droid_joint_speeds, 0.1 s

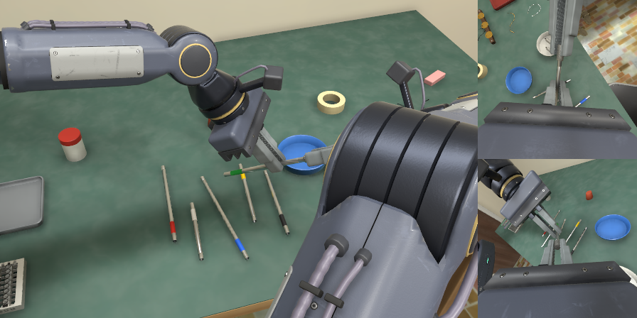R joints -1 61 -30 54 62 88 87, 629 -139 169, 0 85 -53, 89 -25 -39, 11. L joints 2 67 42 64 -41 49 -50, 628 -75 138, 17 -52 -84, -98 -9 -15, 7. Torso joints 523. Camera 131 -233 655, 65 29 -70, 38 -92 -2

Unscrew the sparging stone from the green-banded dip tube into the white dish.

[0.10, -0.06, 0.21, 0.04, -0.15, -0.10, -2.24, 1.00, 0.00, 0.00, 0.00, 0.01, 0.00, -0.01, 0.00, 1.00, 0.003]
